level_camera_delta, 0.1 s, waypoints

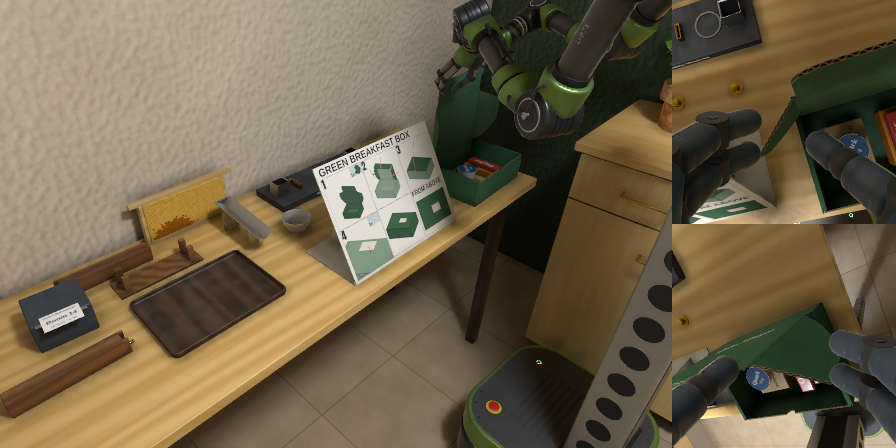R 507 495 1607, -36 92 -12, 85 38 37, 57, tips 0 -38 145, 12 36 147, -12 36 146. L 319 457 1354, -32 88 34, 90 17 41, 28, tips 0 23 145, 12 -22 146, -12 -22 146. Base. Camera 794, 0 56 83, 100 0 0

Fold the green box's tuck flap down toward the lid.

R477507507478519501501t500500500i500501500m500501500 L510485511494522524502t500501500i500499500m500499501 B500500500
